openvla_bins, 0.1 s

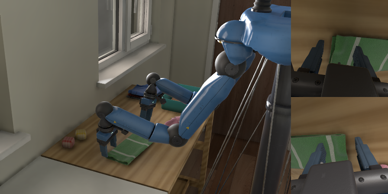R -3 124 1846, -20 96 20, 43 -10 90, 62. L -165 236 1557, 2 81 59, 47 -53 71, 62. Base. Camera 875, 4 -92 -39

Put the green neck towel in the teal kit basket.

128 121 126 128 128 128 168 128 122 125 128 128 128 168 128 128 128
